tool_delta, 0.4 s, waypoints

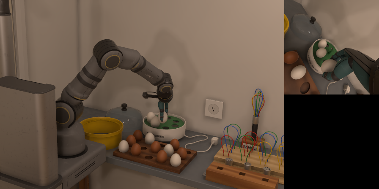R 110 728 1783, 0 100 -1, 18 1 98, 36, tips 13 14 104, 18 63 105, 3 62 105. Base. Camera 1701, 1 33 94, 100 -3 0

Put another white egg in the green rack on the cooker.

R492553503500500519485t501511498i500493499m500496499 B500500500
